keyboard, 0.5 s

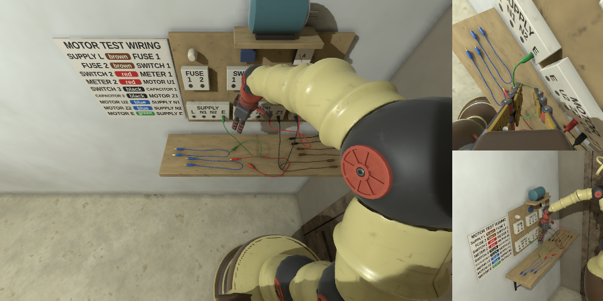R 59 558 542, -10 95 29, 52 -20 83, 25. Base. Camera 742, 0 81 59, 100 0 0

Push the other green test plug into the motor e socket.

> d21 f18 w9 i1 q20 l4
